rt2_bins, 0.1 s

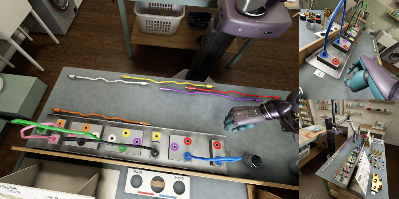R 586 -50 936, 19 0 -98, 2 -100 1, 4, tips 15 33 123, 16 60 124, 6 43 74, -10 40 65, -21 39 59. Base. Camera 753 -376 1506, -41 -5 -91, -13 99 1

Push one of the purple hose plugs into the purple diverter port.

0 121 129 128 126 140 147 255 128 128 128 128 128 128 128 128 128 128 128 128 128 128 128 128 128 128
